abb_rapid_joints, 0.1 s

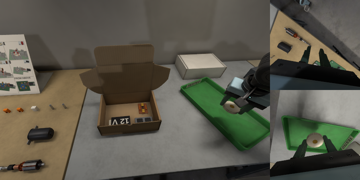R joints 113 78 -90 122 79 -89 89, 422 -409 116, 14 -13 -98, 71 71 1, 55. L joints 131 110 -91 135 96 -105 51, 251 473 171, 1 1 -100, -42 91 0, 30. Torso joints 436. Base. Head -5 46. Camera 177 -7 499, 69 -6 -72, -9 -100 0
T_ROB_R: MoveAbsJ [113.2,78.4,-90.2,122.2,78.7,-89.2,88.8], vmax, fine, tool0;
T_ROB_R: g_MoveTo 54.7;
T_ROB_L: MoveAbsJ [131.1,110.4,-91.2,135.5,96.3,-105.0,50.6], vmax, fine, tool0;
T_ROB_L: g_MoveTo 29.5;
Set_torso [436.5];
Set_base [0.0,0.0,0.0];
Set_head [-5.0,46.1];

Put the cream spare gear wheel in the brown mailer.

T_ROB_R: MoveAbsJ [119.4,70.8,-91.1,122.8,83.2,-92.7,90.6], vmax, fine, tool0;
T_ROB_R: g_MoveTo 45.2;
T_ROB_L: MoveAbsJ [131.4,110.3,-90.6,135.4,96.7,-105.4,50.6], vmax, fine, tool0;
Set_torso [434.0];
